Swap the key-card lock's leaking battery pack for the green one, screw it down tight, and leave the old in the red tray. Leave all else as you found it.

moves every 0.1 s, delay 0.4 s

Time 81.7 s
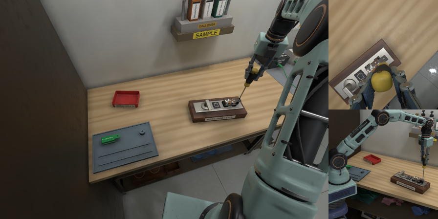C551 R601618399500600506600501493031e572531315 E512551

R502503502500443500500
R502503502500444500500
R501503503501443500500
R500502503501447500500
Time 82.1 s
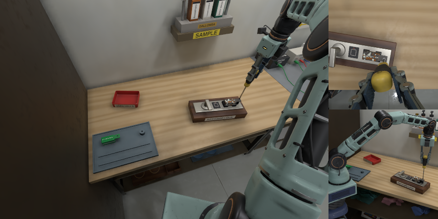C551 R602618400496600504578501562031e576534315 E512551

R500498502501467500500
R500495501500492500500
R500494499501523500500
R500497498501547500500
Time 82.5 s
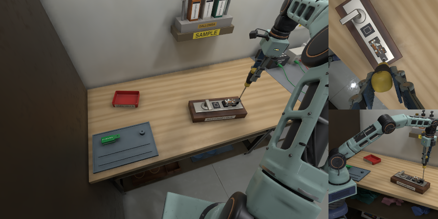C551 R602618401495600499494501600031e581541318 E512551

R500499497500556500500
R499499497500558501500e494487494
R498499498500559500500
R498499498499558500500
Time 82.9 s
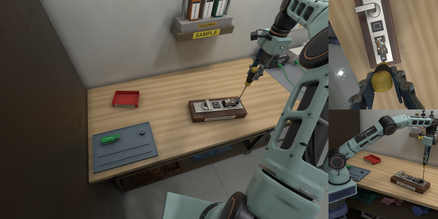C551 R602616401495600500501500600031e580539317 E512551

R497500499499558501500
R497500499500559500500
R497500499500558500500
R497499500500559500500
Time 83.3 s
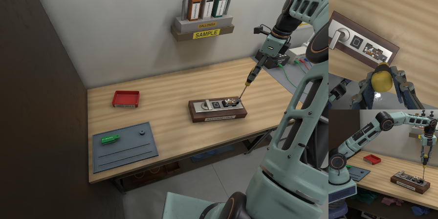C551 R602616400496600504577500564031e576533315 E512551

R498500501500559500500
R498500501500559500500
R498499502500559500500
R498500503500558500500
